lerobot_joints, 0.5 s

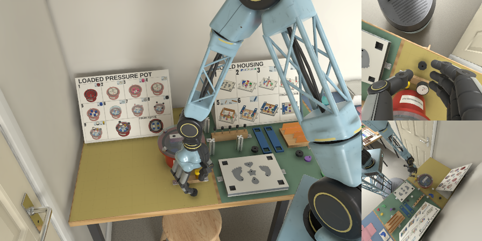R joints 26 34 17 132 -33 18 -40, 519 -90 86, -1 0 -100, 51 86 -1, 40, tips 0 -33 176, 30 30 178, 0 30 178, -30 30 178. Torso joints 559. Camera 137 536 974, 43 -64 -64, -85 -53 -4
{"j1.pos": 26.4, "j2.pos": 34.1, "j3.pos": 17.5, "j4.pos": 131.9, "j5.pos": -32.9, "j6.pos": 18.4, "j7.pos": -39.7, "grip.pos": 26, "thumb_x.pos": 0.0, "thumb_y.pos": -33.1, "thumb_z.pos": 175.6, "index_x.pos": 30.3, "index_y.pos": 30.3, "index_z.pos": 177.9, "middle_x.pos": 0.0, "middle_y.pos": 30.4, "middle_z.pos": 178.1, "ring_x.pos": -30.3, "ring_y.pos": 30.2, "ring_z.pos": 178.1, "t1.pos": 559.4}

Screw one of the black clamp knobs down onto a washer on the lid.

{"j1.pos": 20.4, "j2.pos": 40.4, "j3.pos": 10.5, "j4.pos": 130.7, "j5.pos": -35.7, "j6.pos": 11.9, "j7.pos": -35.5, "grip.pos": 27, "thumb_x.pos": 0.0, "thumb_y.pos": -33.3, "thumb_z.pos": 175.7, "index_x.pos": 30.3, "index_y.pos": 30.2, "index_z.pos": 177.9, "middle_x.pos": 0.0, "middle_y.pos": 30.2, "middle_z.pos": 178.1, "ring_x.pos": -30.3, "ring_y.pos": 30.8, "ring_z.pos": 177.9, "t1.pos": 559.4}
